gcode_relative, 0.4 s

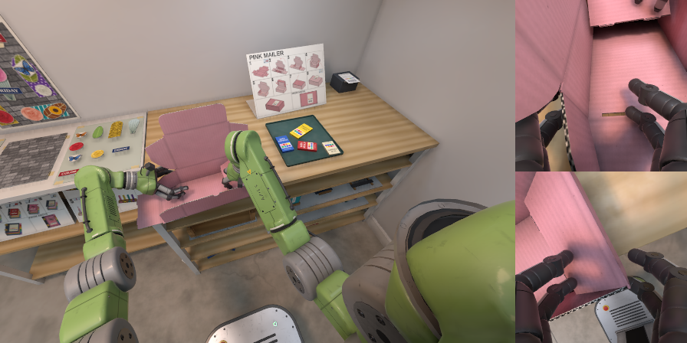R 533 -113 882, 29 -1 -96, -41 -90 -12, 60, tips 19 -38 146, 18 38 146, -18 35 146, -18 -38 147. L 633 95 856, 10 -85 -52, -99 -1 -17, 60, tips 18 38 146, 18 -38 146, -18 -38 146, -18 38 146. Base. Head -19 50. Camera 103 -25 1463, 61 -21 -76, -32 -95 0

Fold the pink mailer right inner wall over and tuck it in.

T1 G91 G1 X1.7 Y-0.8 Z0.2 A-0.3 B-0.3 C0.5 S60.1
T1 M100 (middle) 0.0 2.3 0.5
T2 G91 G1 X0.0 Y0.0 Z0.0 A0.0 B0.0 C0.0 S45.1
